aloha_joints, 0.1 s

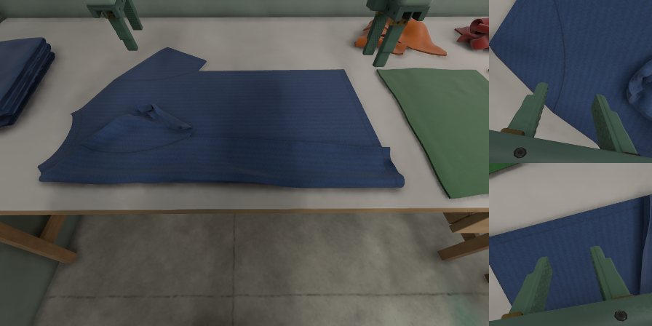R joints 128 25 -108 49 -111 124 -111, 672 -263 929, -11 -1 -99, -99 -1 11, 44. L joints 117 26 -79 58 119 -115 -20, 727 232 943, 25 0 -97, -97 -1 -25, 49. Torso joints 146. Base. Head 0 54. Camera 234 0 1165, 58 0 -81, 0 -100 0
[2.041, 0.462, -1.385, 1.017, 2.077, -2.005, -0.357, 0.45, 2.232, 0.430, -1.891, 0.864, -1.942, 2.156, -1.929, 0.40, 0.146, 0.000, 0.000, 0.000, -0.001, 0.948]

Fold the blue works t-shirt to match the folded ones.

[2.042, 0.463, -1.385, 1.019, 2.078, -2.006, -0.355, 0.45, 2.233, 0.432, -1.891, 0.867, -1.942, 2.155, -1.927, 0.40, 0.146, 0.014, -0.001, 0.001, -0.001, 0.950]
